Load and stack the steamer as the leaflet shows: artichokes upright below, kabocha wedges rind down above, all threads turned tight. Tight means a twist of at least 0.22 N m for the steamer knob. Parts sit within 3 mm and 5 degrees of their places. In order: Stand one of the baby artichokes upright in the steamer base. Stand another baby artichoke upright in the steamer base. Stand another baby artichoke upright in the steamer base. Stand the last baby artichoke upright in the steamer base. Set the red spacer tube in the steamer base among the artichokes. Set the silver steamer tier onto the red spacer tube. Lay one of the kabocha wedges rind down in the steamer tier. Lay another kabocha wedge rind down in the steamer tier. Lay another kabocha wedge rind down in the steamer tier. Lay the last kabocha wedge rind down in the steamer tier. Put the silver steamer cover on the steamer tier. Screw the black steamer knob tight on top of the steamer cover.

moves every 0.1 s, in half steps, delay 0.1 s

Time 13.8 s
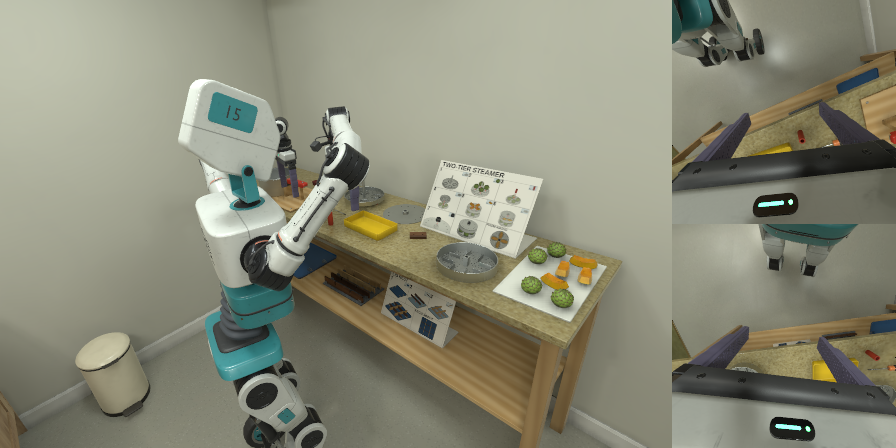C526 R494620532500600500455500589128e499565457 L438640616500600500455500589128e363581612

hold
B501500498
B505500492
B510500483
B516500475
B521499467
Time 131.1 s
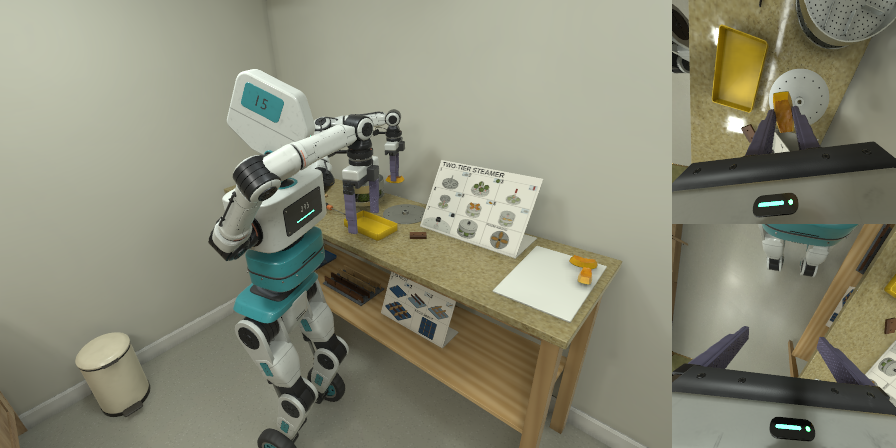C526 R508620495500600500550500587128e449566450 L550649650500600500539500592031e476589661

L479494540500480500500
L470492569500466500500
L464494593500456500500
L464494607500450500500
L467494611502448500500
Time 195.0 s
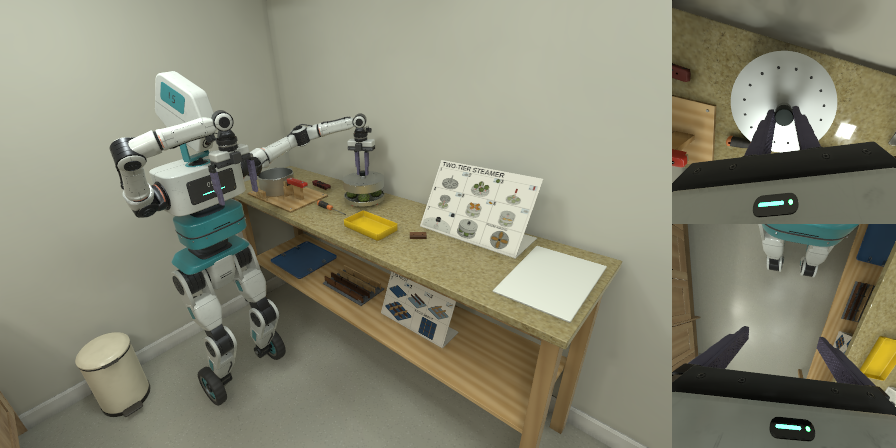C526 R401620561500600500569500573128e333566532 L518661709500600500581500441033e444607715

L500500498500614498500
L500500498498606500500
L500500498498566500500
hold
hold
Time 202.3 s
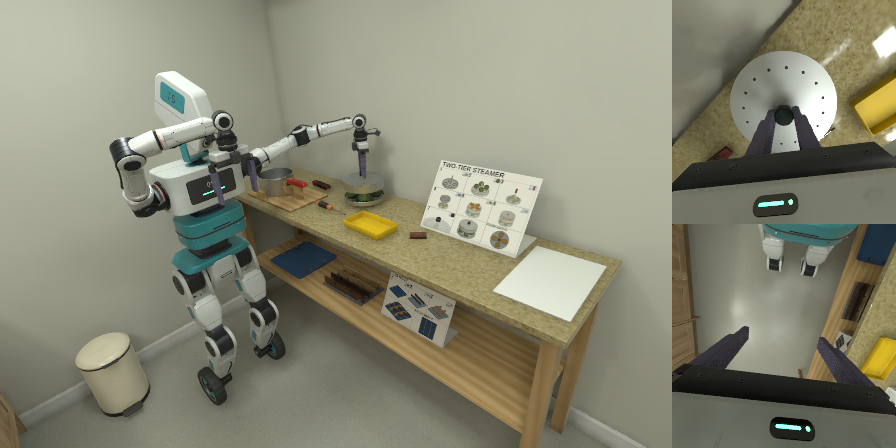C526 R401620561500600500569500573128e333566532 L518661709500600500512500401033e444608715

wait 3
L500496500
hold
hold
L500496500498500498513
hold
hold
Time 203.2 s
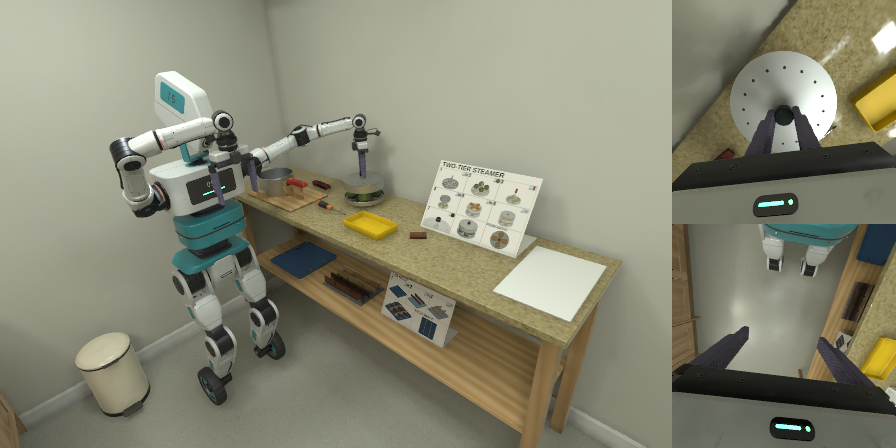C526 R401620561500600500569500573128e333566532 L518661709500600500512500401033e444608716

hold
hold
hold
hold
hold
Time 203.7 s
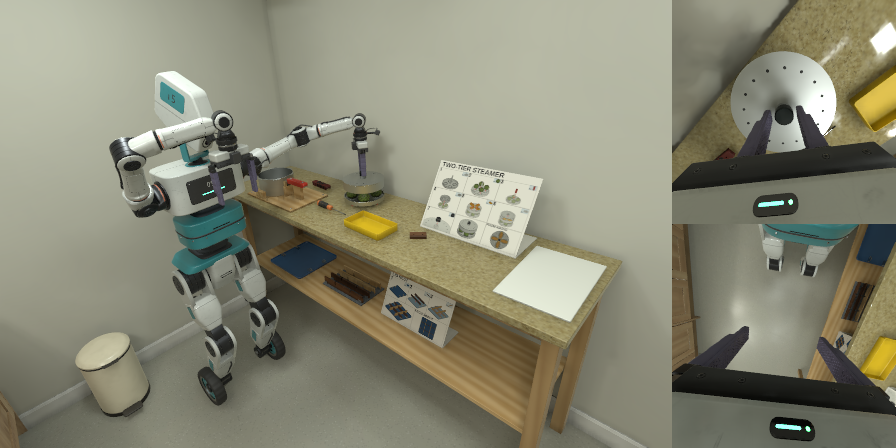C526 R401620561500600500569500573128e333566532 L518661709500600499512499401046e444608716

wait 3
L500502498
hold
L500502500
hold
hold
L500500500500456500500
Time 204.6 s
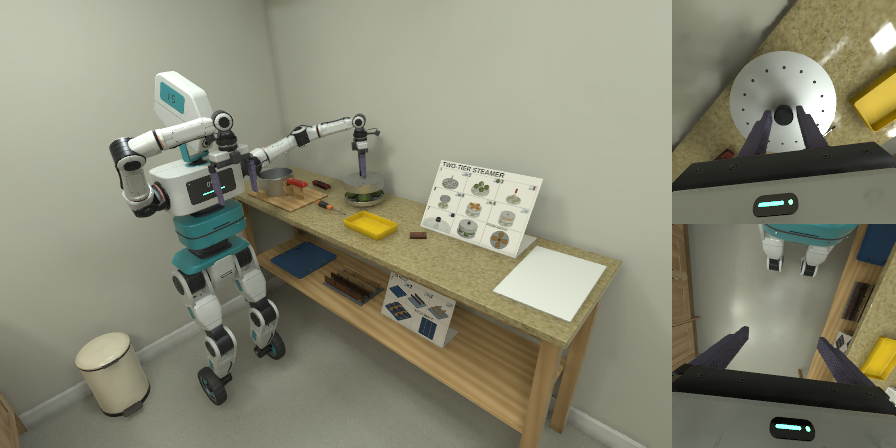C526 R401620561500600500569500573128e333566532 L518661709500600499512499401046e444608716

L500500500500408502500
L500500500500394502500
L500498500500392500500
L500500500500392500500
L500500500498392500500
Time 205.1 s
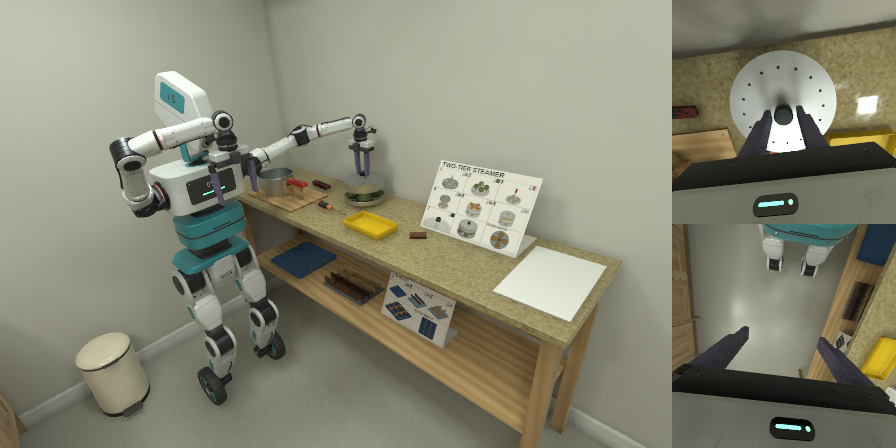C526 R401620561500600500569500573128e333566532 L518661709501600500583499444046e444608716

L500500500498392500500
L500500500498392502500e498490498
L500500500500392502500
L500498500500392502500
L500500500498392500500
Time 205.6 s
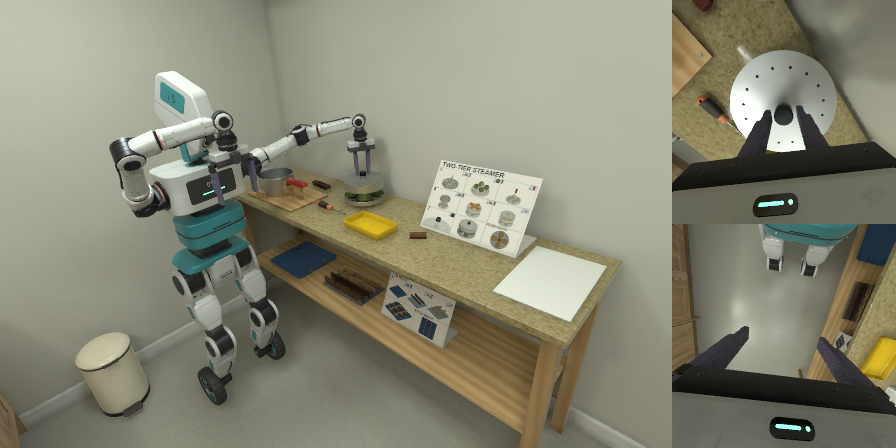C526 R401620561500600500569500573128e333566532 L518661709501600500590500544046e444607716

L500500500500392500500
L500500500500394502500
L500500500498394502500
L500500500498392500500e500494500
L500500500500392500500
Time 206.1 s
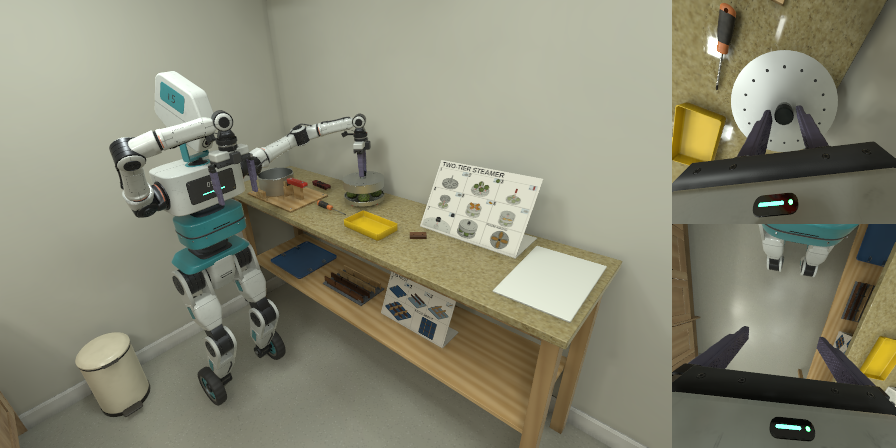C526 R401620561500600500569500573128e333566532 L518661709500600499509500600046e443606716

L498500500500392500500
L498500500498392500500
L500500500498392500500
L500500500498392502500e498490496
L500500500498392502500
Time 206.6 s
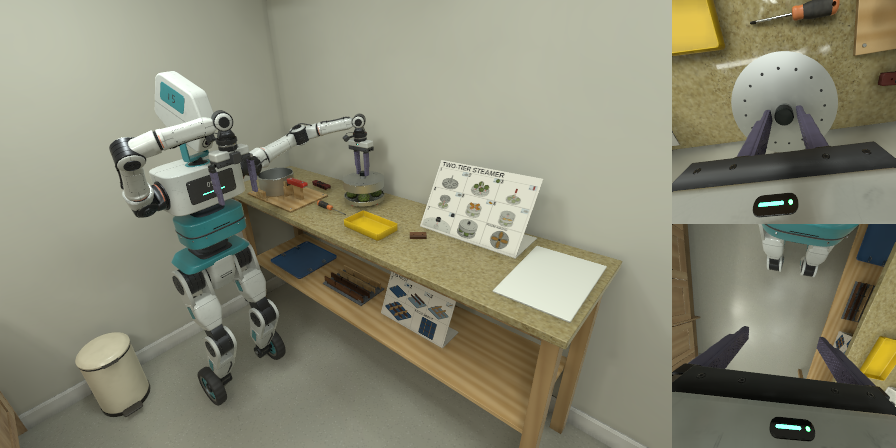C526 R401620561500600500569500573128e333566532 L518661709501600500418501558046e443605716

L500500500498400500500
L502500500500438500500
L500500500500480500500
hold
hold
